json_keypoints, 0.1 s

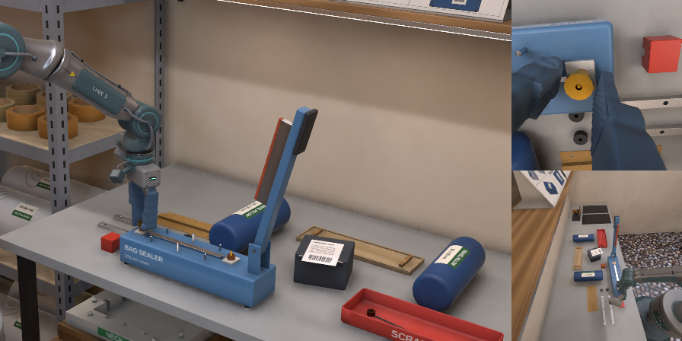R 449 -278 94, 0 0 -100, 58 82 0, 32. Base. Camera -1101 -1032 854, 90 28 -34, 31 -95 4
{"arm": {"points": [449.5, -278.2, 213.7, 434.0, -299.7, 93.8, 464.2, -257.3, 93.6]}, "base": [0.0, 0.0, 0.000]}

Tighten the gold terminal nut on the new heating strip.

{"arm": {"points": [441.2, -275.3, 214.3, 438.4, -301.5, 94.4, 443.3, -249.6, 94.2]}}
